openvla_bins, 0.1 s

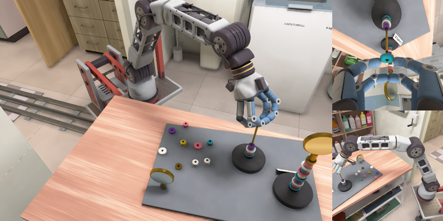R 277 37 697, 43 89 18, 80 -46 37, 22, tips 18 -20 131, 18 19 132, -18 6 126, -18 -6 126. Base. Camera 1607, -7 -70 -71

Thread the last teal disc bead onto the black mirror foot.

129 135 136 128 128 128 15 128 128 128 128 128 128 128 128 128 128 128 128 128 128 128
